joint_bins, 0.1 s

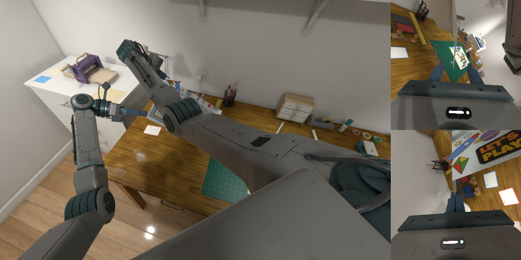R joints 66 -13 36 -46 -100 160, 817 -212 373, 9 -63 -77, -35 70 -62, 0. L joints 42 -10 63 64 -105 -35, 660 -54 346, -25 -90 -35, -75 -5 66, 56. Torso joints 880. Head -26 50. Camera 126 -33 836, 57 -28 -77, -43 -90 0

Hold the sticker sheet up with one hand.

128 128 128 128 128 128 0 126 125 128 125 130 128 129 128 128 128
